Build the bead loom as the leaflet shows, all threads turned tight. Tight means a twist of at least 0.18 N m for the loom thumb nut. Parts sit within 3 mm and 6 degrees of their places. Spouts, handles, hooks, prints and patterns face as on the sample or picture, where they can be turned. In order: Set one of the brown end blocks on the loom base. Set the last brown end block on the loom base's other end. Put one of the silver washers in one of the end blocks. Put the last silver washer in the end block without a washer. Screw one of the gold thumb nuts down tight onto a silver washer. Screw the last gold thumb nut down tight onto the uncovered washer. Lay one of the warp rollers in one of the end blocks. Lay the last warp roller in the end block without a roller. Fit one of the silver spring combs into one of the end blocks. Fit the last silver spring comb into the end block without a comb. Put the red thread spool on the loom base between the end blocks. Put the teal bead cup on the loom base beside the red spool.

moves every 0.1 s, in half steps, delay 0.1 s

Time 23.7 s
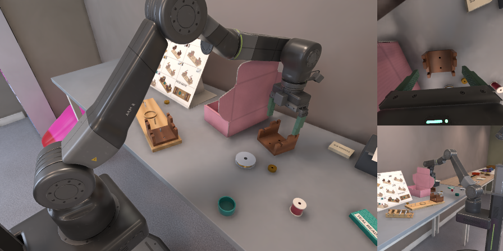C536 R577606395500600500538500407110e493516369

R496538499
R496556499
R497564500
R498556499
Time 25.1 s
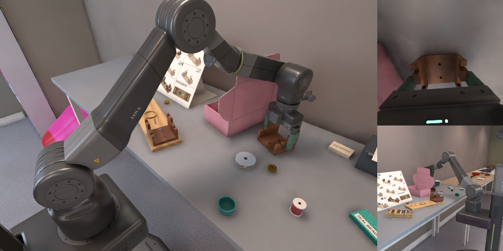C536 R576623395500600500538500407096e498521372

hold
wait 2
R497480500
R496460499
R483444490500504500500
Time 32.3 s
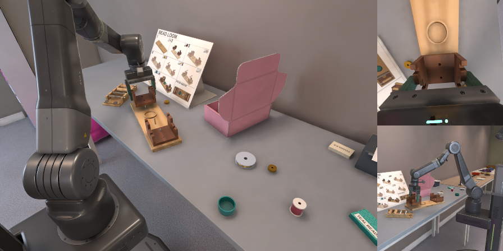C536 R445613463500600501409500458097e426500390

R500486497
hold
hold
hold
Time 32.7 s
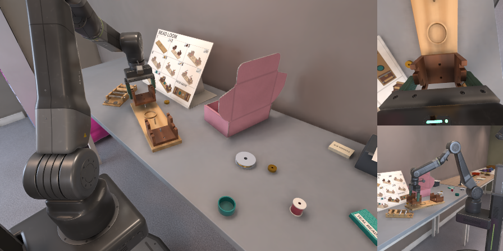C536 R445611463500600500409500458097e426499389

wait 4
R498504499
R498508499
R501508498
R501508498
R500508497
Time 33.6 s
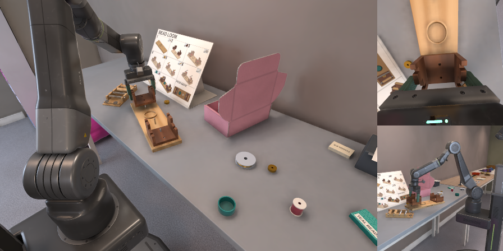C536 R444613463500600500409500458097e426500390

R500510497
R500512497
R500514497
R501516496
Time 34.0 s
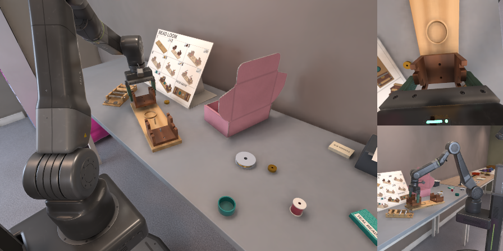C536 R444614463501600500409501458097e426500391

R501518496
R500518497
R500518497
R501518496
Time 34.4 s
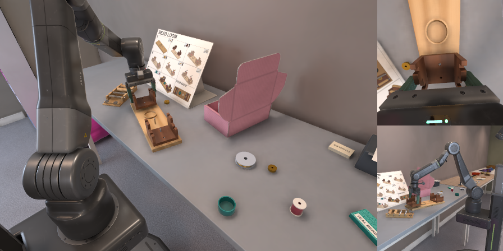C536 R444616463501600500409501458097e426501392

R501518496
R501518496
R500518497
R500518497
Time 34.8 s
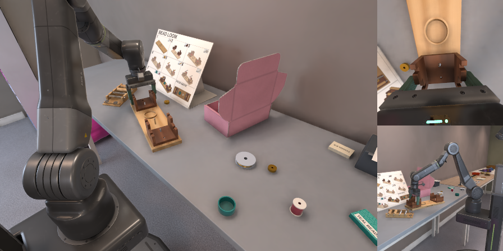C536 R444619463501600500409501458097e426502393

R501518496
hold
R501498498
R500498497500500500500
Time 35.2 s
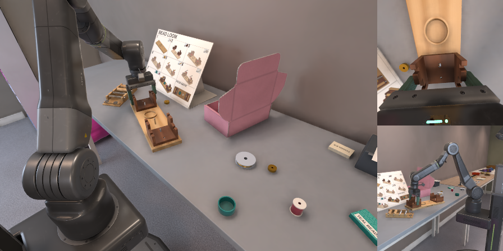C536 R444619464500600500409500458097e427502394

hold
R500500497
hold
hold
R500498497
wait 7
R500498497500500500513
hold
hold
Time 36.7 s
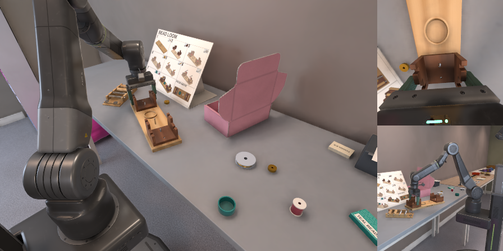C536 R445619464500600500409500458097e426502393

hold
hold
hold
R501484496
R501468496
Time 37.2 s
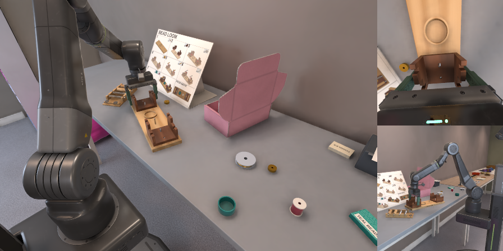C536 R444619464500600500409500458110e426502393

R500452497
R501444498
R501450498
R500464497
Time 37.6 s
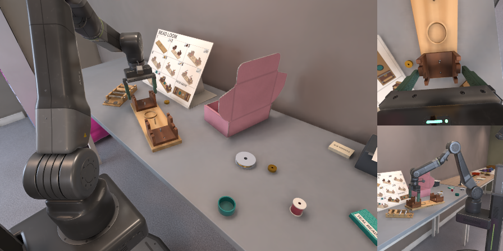C536 R445608463500600500409500458110e426498387

R500482497
hold
hold
R496484499500492500460
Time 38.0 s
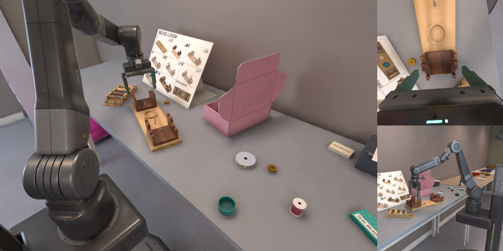C536 R444605463500600500409500458110e426498386

R484470501500484500460
R461472507500474500460
R438486515500460500500
R419502521500442500460
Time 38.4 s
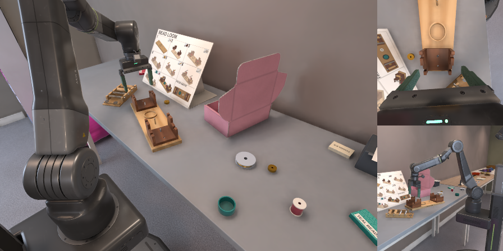C536 R440601464500600500415500447095e425497385

R405518523500428500460
R399532524500426500460
R404540525502432501460
R423544519500452503478
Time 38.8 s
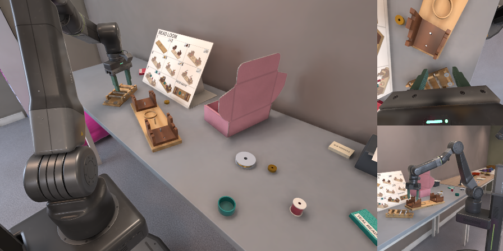C536 R420604470501600500451500413051e416500389

R445544512499474502500
R469540505500490500500
R486532502502498501500
R496518499
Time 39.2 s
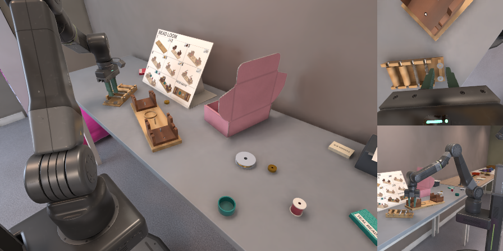C536 R407615473501600500474500403029e409505396

hold
hold
hold
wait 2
R501516498
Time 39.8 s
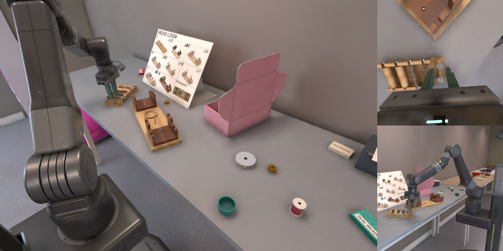C536 R406617473500600500474500403029e409506397

R501534498
R501540498
R501534498
R501520496
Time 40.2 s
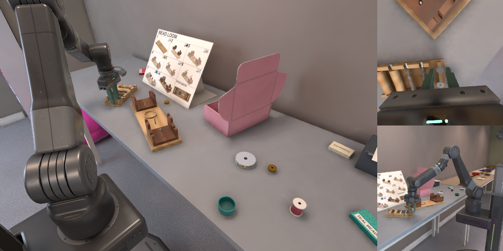C536 R407624474500600500474500404029e408508399

hold
hold
hold
R500498500500500500489
hold
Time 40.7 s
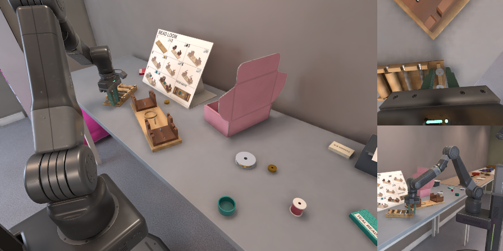C536 R407625473500600500474500404029e408509401

R501498498
hold
hold
hold
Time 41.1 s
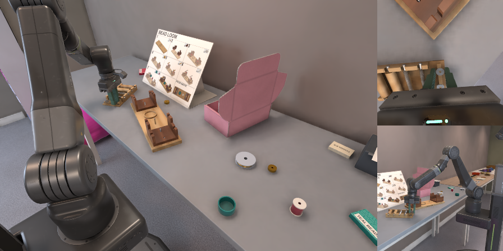C536 R407625473500600500474500404020e408509401

hold
R501498498500500500496
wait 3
R500482497
R500462497
R506444495500494500500
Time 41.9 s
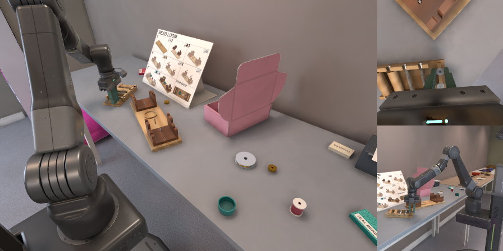C536 R407623473500600500474500404020e408508400

R515434493500490500500
R534428487500486500500
R556432481500480500500
R579446472500476500500
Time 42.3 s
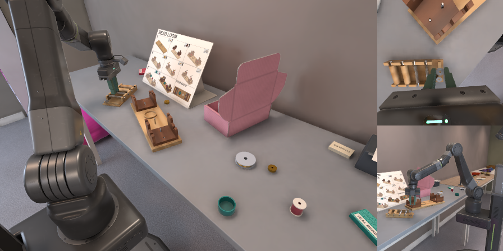C536 R412608472500600500483500402020e412503393

R596462465500474500500
R605480462500472500500
R605494462500474500500
R591510469500478497500
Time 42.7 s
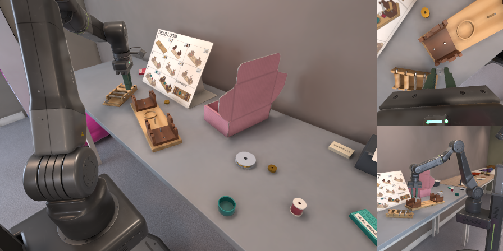C536 R433602464499600500503500400020e421497385

R569526475500484497500
R540542485500490500500
R517552493500494500500
R505548496
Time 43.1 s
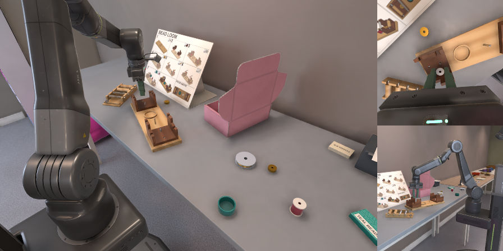C536 R446609460499600500514500401020e427497385

R500536497
R500520497
hold
hold
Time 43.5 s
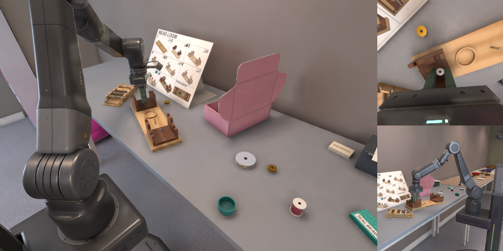C536 R446616460500600500514500401020e427500390

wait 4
R500500497
R500504497
R500508497
R500510500
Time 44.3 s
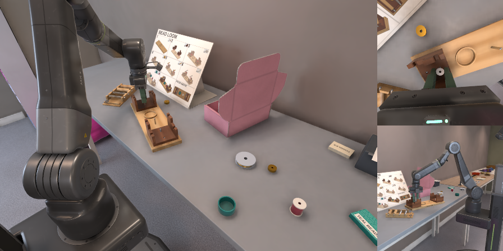C536 R446617460500600500514500401020e427500390

R500510500
R500508497
R501508496
R500510497
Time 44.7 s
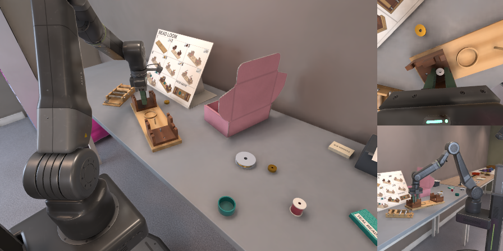C536 R446619460500600500514500401020e427501392

R500508497
R500508497
R501506498
hold
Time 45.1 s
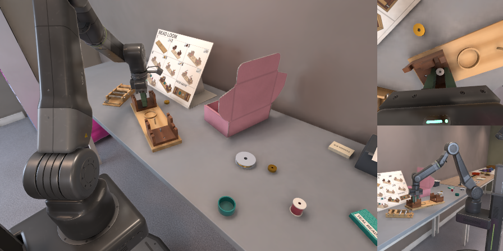C536 R446621460500600500514500401020e427501393

hold
R500498497
hold
R500498497500500500510
R500498497500500500508
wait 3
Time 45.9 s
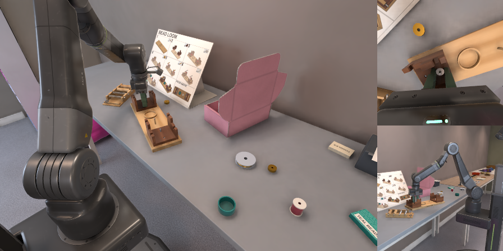C536 R446621460500600500514500401028e427502393

hold
hold
hold
R501480498
R501458498
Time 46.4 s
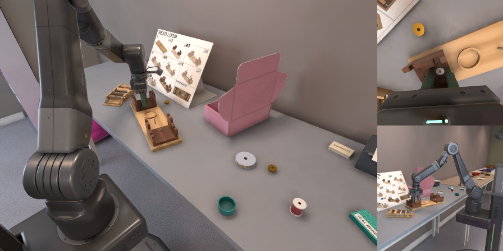C536 R446621460500600499514500401028e427502393

R500436497
R497426498
R483432503500504500500
R464448509500510500500
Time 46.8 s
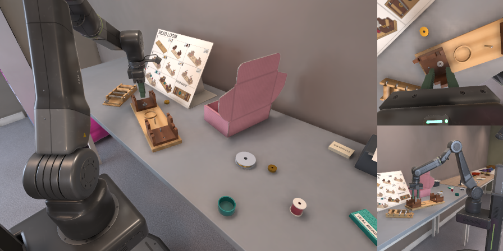C536 R445607460500600500514500401028e427498386

R433468521500518500500
R405488530500524500500
R387504535500528500500
R381516536500532500500
